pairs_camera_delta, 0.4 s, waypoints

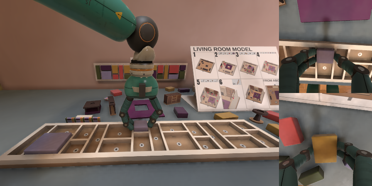R 619 91 353, 2 94 33, 98 -7 17, 52, tips 0 -36 145, 12 34 146, -12 34 147. L 4 92 303, -1 94 34, 100 -1 4, 40, tips 0 28 146, 12 -29 146, -12 -29 146. Base. Camera 230, 0 -94 -33

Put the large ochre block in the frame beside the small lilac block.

R: position x=+0 y=+0 z=+0 grip=-15 thumb thumb_x=+0 thumb_y=+16 thumb_z=-4 index index_x=+0 index_y=-13 index_z=-2 middle middle_x=+0 middle_y=-13 middle_z=-2 | L: position x=-1 y=-14 z=-6 rotation rx=+0.0 ry=+0.2 rz=-0.5 grip=+6 thumb thumb_x=+0 thumb_y=+5 thumb_z=+0 index index_x=+0 index_y=-1 index_z=+0 middle middle_x=+0 middle_y=-2 middle_z=+0 | base forward=+0 left=+0 turn_left=+0.0
